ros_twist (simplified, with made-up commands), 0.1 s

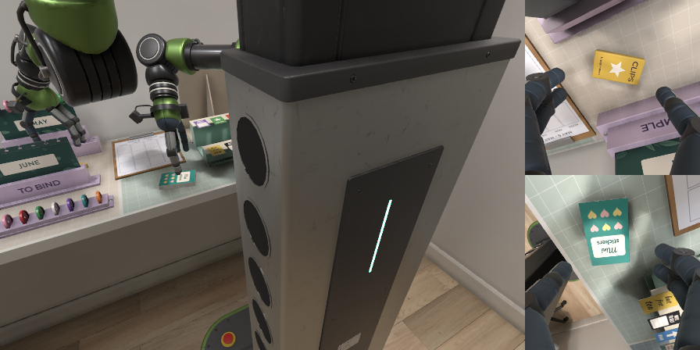R 319 139 872, 2 -4 -100, 96 -29 3, 88, tips 0 -53 146, 12 52 147, -12 52 147. L 522 416 902, -1 0 -100, 47 88 -1, 98, tips 0 57 146, 12 -58 147, -12 -58 147. Base. Camera -314 207 1199, 76 -36 -55, -44 -90 -3

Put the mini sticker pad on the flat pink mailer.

right_twist: {linear: {x: 0.009, y: 0.008, z: -0.006}, angular: {x: 0.00, y: 0.00, z: 0.00}}
right_gripper: {position: 0.076}
right_thumb: {thumb_x: 0.000, thumb_y: 0.160, thumb_z: 0.000}
right_index: {index_x: 0.000, index_y: -0.129, index_z: 0.000}
right_middle: {middle_x: 0.000, middle_y: -0.127, middle_z: 0.000}
left_twist: {linear: {x: 0.015, y: 0.003, z: -0.008}, angular: {x: 0.00, y: 0.00, z: 0.00}}
left_gripper: {position: 0.104}
left_thumb: {thumb_x: 0.000, thumb_y: 0.000, thumb_z: 0.000}
left_index: {index_x: 0.000, index_y: 0.000, index_z: 0.000}
left_middle: {middle_x: 0.000, middle_y: 0.000, middle_z: 0.000}
cmd_vel: {linear: {x: 0.000, y: 0.000}, angular: {z: 0.00}}
